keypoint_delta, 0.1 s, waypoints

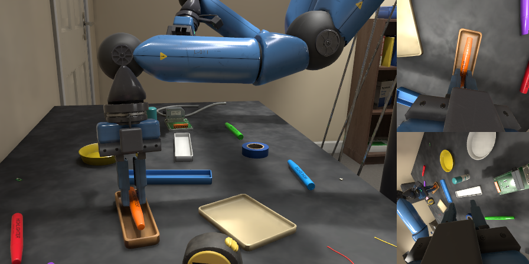R -51 131 995, -15 78 -61, 10 62 77, 36. L -104 285 558, 6 98 -19, -96 0 -29, 14. Base. Camera 316, 0 30 95, 100 -1 0

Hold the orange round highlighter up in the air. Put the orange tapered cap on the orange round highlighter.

R501500500498500500498500500 L500511499513500506485501498 B500500500
